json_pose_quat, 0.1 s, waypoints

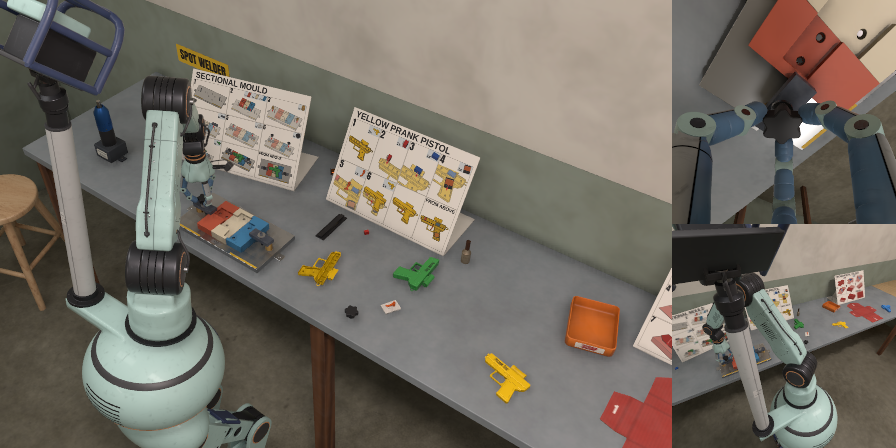R 370 276 79, -1 -1 -100, -99 -16 1, 30, tips 0 -26 146, 19 12 146, -18 11 146. Base. Camera -675 -955 1444, 59 42 -68, 58 -82 0
{"arm": {"position": [0.370, 0.276, 0.079], "rotation": [0.007, 0.760, -0.649, -0.001], "gripper": 0.030, "thumb": [0.000, -0.026, 0.146], "index": [0.019, 0.012, 0.146], "middle": [-0.018, 0.011, 0.146]}, "base": [0.000, 0.000, 0.000]}

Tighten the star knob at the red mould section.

{"arm": {"position": [0.370, 0.276, 0.080], "rotation": [0.009, 0.570, -0.822, 0.003], "gripper": 0.016, "thumb": [0.000, -0.012, 0.141], "index": [0.002, 0.002, 0.137], "middle": [-0.003, 0.002, 0.138]}}
